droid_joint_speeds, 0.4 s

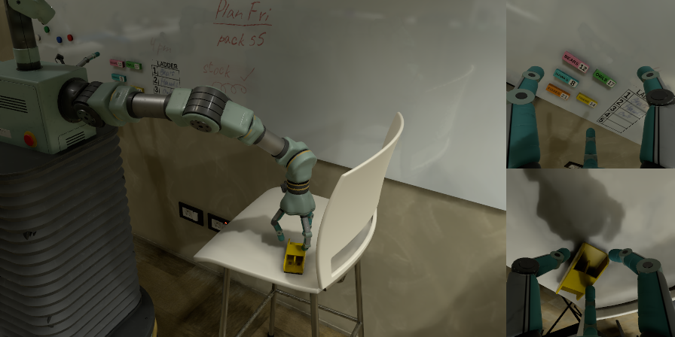R joints 26 102 -75 69 137 -61 48, 170 -762 747, -3 -4 -100, 29 -96 3, 71, tips 0 -43 147, 34 20 147, -43 24 144. L joints 99 72 -123 121 -19 -55 -70, 597 349 982, 99 -14 0, -6 -43 90, 142, tips 0 82 147, 71 -41 147, -71 -41 147. Torso joints 265. Base. Camera -886 -1164 1521, 80 41 -44, 46 -89 0

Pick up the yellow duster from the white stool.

[0.07, 0.31, -0.23, 0.31, -0.02, 0.37, -0.14, 0.31, 0.000, 0.004, 0.004, 0.009, 0.005, 0.000, -0.021, 0.013, 0.002, 0.00, 0.02, 0.00, 0.00, -0.03, 0.02, 0.02, 0.00, 0.000, 0.000, 0.000, 0.000, 0.000, 0.000, 0.000, 0.000, 0.000, 0.001, 0.000, 0.000, 0.000]
